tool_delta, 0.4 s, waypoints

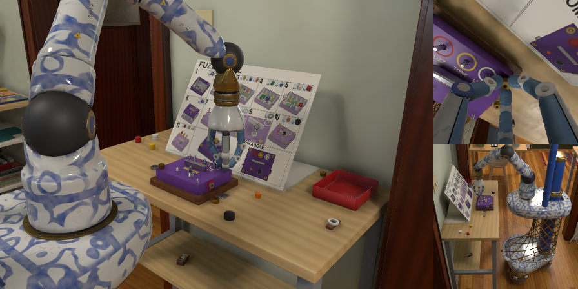R 23 371 903, 0 100 0, 84 0 -54, 10, tips 0 -13 146, 11 6 147, -11 7 146. Base. Camera 432, 0 34 94, 100 0 0

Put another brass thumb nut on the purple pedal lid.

R500499500500500604490t500507497i492496495m507494496 B500500500
